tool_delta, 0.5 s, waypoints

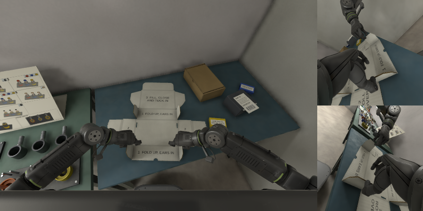R 89 635 202, -13 99 3, -97 -13 19, 21, tips 12 15 90, 14 61 91, 5 36 59, -8 34 52, -18 33 48. L -121 636 207, 12 99 3, -98 13 -16, 25, tips 11 -12 91, 14 -62 91, 5 -37 60, -8 -33 53, -18 -33 48. Base. Head 0 56. Camera 705, 0 83 56, 100 0 0

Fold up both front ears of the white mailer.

R505531531499501499487t502509499i501491498m500500499r500500499l500501499 L507464529501501500483t504488499i502509498m500500498r500498497l500500499 B500500500
